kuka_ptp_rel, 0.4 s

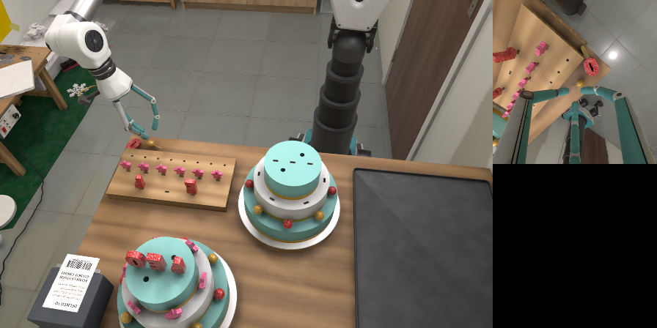R joints 98 84 -112 80 -72 77 -24, 446 -511 891, -2 25 -97, -96 -27 -5, 28, tips 0 -20 200, 18 10 200, -18 10 200. Torso joints 371. Base. Camera 1036 -24 1638, -58 -19 -79, -27 96 -4

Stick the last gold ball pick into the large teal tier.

PTP_REL {A1 -4.19, A2 -2.05, A3 -1.99, A4 -9.48, A5 11.59, A6 0.90, A7 -45.51}
GRIP(27.8)
SET_torso({t1 1.7})
